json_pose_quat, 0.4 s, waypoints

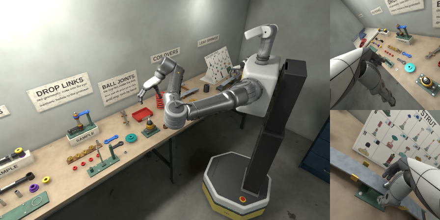R 286 -746 65, -1 -1 -100, 93 -37 0, 57, tips 13 14 134, 26 87 135, 6 88 136, -11 45 65. L 588 341 369, 0 0 -100, -67 -74 0, 104, tips 9 10 133, 25 -112 135, 6 -113 135, -11 -113 131. Base. Camera 28 1125 987, 41 -69 -60, -88 -48 -5
{"right": {"position": [0.286, -0.746, 0.065], "rotation": [0.003, 0.829, 0.560, -0.006], "gripper": 0.057, "thumb": [0.013, 0.014, 0.134], "index": [0.026, 0.087, 0.135], "middle": [0.006, 0.088, 0.136], "ring": [-0.011, 0.045, 0.065]}, "left": {"position": [0.588, 0.341, 0.369], "rotation": [0.002, -0.933, 0.359, 0.002], "gripper": 0.104, "thumb": [0.009, 0.010, 0.133], "index": [0.025, -0.112, 0.135], "middle": [0.006, -0.113, 0.135], "ring": [-0.011, -0.113, 0.131]}, "base": [0.000, 0.000, 0.000]}

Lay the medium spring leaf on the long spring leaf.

{"right": {"middle": [0.006, 0.087, 0.135], "ring": [-0.011, 0.043, 0.071]}}
